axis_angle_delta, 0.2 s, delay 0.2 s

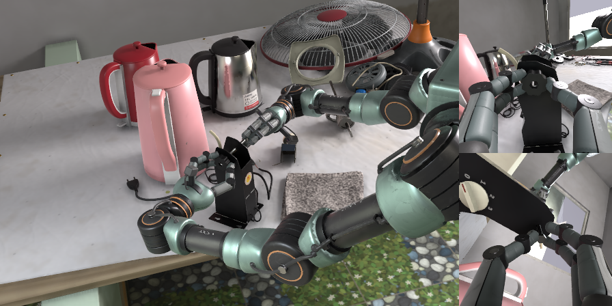R 599 -93 177, 6 100 6, -61 -2 79, 6, tips 0 -4 143, 12 22 147, -12 18 146. L 600 14 184, -2 -100 3, -98 1 -18, 24, tips 0 21 145, 12 -21 146, -12 -20 146. Camera -48 902 1004, 47 -66 -58, -85 -52 -9

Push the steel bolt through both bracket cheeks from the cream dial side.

right position: -0.7 0.6 0.1; rotation: 0.03 1.00 -0.01 33.8; gripper: 0.0; thumb: 0.0 1.5 -0.8; index: 0.0 0.0 0.0; middle: 0.0 -2.5 -1.1
left position: 0.0 -0.3 0.1; gripper: 1.0; thumb: 0.0 -2.9 -1.3; index: 0.0 2.5 -1.0; middle: 0.0 2.3 -0.9
